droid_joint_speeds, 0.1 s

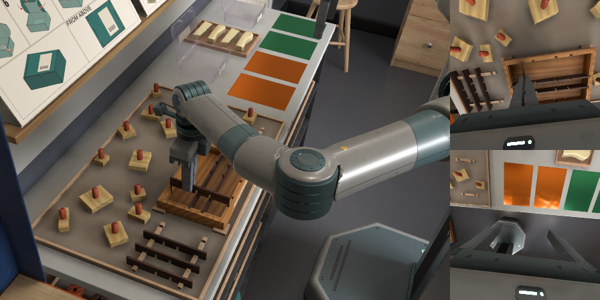R joints 106 45 -84 122 -72 98 -101, 482 -202 261, 0 0 -100, 0 -100 0, 128. L joints 90 59 -96 94 89 -84 38, 616 425 70, 0 0 -100, 6 -100 0, 4. Torso joints 637. Base. Camera 251 1202 953, 25 -70 -66, -91 -40 8

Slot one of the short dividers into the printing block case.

[0.00, 0.00, 0.00, 0.00, 0.00, 0.00, 0.00, 0.00, -0.04, 0.01, -0.01, 0.02, -0.02, 0.04, 0.01, 1.00, 0.000, 0.000, 0.000, 0.00]
